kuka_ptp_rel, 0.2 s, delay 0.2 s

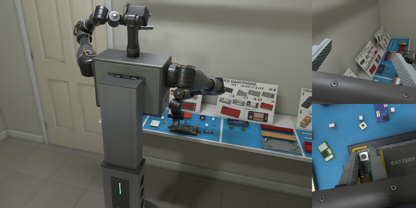R joints 65 27 -110 110 -57 -60 -18, 459 -170 47, 48 1 -87, 2 -100 0, 21. L joints 104 35 -38 137 -64 -14 -62, 406 28 735, 46 -88 -7, -82 -39 -42, 110. Torso joints 863. Base. Camera -1124 -441 1033, 85 23 -47, 28 -96 3

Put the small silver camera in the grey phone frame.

R: PTP_REL {A1 2.35, A2 2.57, A3 -1.47, A4 -2.35, A5 10.67, A6 5.19, A7 -14.87}
L: PTP_REL {A1 0.02, A2 -0.08, A3 -0.04, A4 -0.15, A5 -0.01, A6 0.00, A7 -0.09}
